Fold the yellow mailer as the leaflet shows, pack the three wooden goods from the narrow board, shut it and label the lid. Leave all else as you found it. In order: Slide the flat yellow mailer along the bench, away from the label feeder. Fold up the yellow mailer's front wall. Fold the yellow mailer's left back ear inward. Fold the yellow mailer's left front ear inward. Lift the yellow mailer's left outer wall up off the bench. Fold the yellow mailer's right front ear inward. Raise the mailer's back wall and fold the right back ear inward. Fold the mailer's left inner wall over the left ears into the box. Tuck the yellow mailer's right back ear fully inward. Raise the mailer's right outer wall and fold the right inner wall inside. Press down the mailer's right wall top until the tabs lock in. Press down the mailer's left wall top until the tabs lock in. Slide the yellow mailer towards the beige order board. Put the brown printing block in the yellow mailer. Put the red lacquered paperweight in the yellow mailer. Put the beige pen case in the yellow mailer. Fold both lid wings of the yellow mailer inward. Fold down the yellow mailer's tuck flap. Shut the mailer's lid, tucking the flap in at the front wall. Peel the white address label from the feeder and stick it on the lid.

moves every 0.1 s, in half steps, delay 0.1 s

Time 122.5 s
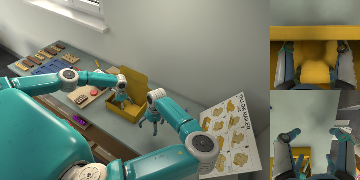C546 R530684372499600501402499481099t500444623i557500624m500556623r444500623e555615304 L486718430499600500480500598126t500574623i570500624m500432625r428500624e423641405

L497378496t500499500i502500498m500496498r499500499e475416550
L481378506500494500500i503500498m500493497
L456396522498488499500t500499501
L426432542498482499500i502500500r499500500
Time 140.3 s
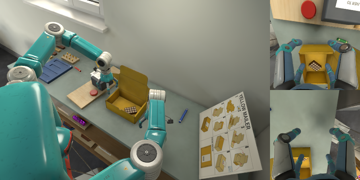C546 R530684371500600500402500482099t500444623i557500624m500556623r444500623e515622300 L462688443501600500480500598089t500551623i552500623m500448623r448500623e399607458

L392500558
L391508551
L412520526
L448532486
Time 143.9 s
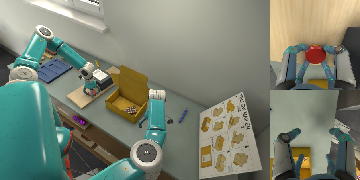C546 R529684371500600500402500482099t500444623i557500624m500556623r444500623e515621300 L434715451500600500479500598050t500534623i532500623m500470622r469500623e380613459

L500478500
L500448500i474500489
L499410502
L503388511
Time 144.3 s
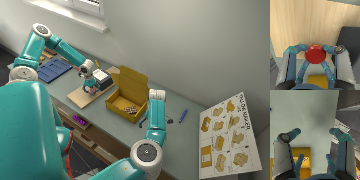C546 R530684371500600500402500482099t500444623i557500624m500556623r444500623e515621300 L434707452500600500479500598050t500534623i532500623m500470622r469500623e378610458

L507392524500498500500
L534422518500496500500
L574464489499494502500
L600492460e593516518
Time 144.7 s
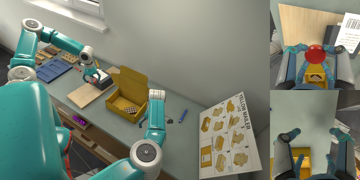C546 R529683371500600500402500482099t500444623i557500624m500556623r444500623e515621300 L440688455500600500477500597050t500534623i532500623m500470622r469500623e373603456

L606502445500498500500e603516512
L603502439e607516503
L601500438
L601500438
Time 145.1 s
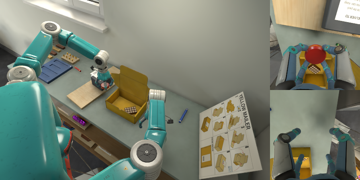C546 R529684371500600500402500482099t500444623i557500624m500556623r444500623e515621300 L463689443499600500476500597050t500534623i532500623m500470622r469500623e395607458

L601502438499498497500
L585510446
L556520462500498500500
L529520479i474501489m501519492r525501489
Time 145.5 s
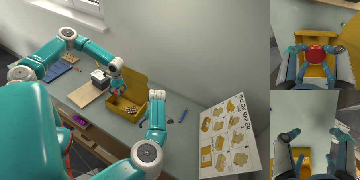C546 R530684371500600500402500482099t500444623i557500624m500556623r444500623e515621300 L483691431500600500475500597050t500534623i532500623m500470622r469500623e416612454

L511510492i474501489m501519492r525501489
Li474501489m501519492r525501489
Li474502490m501519493r525502490
Li474502490m501519493r525502490
L498508499i474502490m501519493r525502490
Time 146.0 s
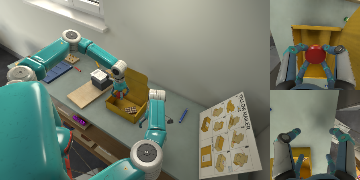C546 R530684371500600500402500482099t500444623i557500624m500556623r444500623e515621300 L485693429500600500475500597050t500534623i532500623m500470622r469500623e421614452

L498528499i474502490m501519493r525502490
L497550501i474502490m501519493r525502490e511520497
L497568501i474502490m501519493r525502490
L500576500i474502490m502519493r525502490
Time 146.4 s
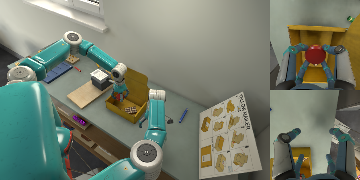C546 R529684371500600500402500482099t500444623i557500624m500556623r444500623e515622300 L485700429499600500475500597050t500534623i532500623m500470622r469500623e423617452

L498578499i474502490m502519493r525502490
L498564499i474502490m502519493r525502490
L498538499i474502490m502519493r525502490
L498516499i474502489m502519493r525502489
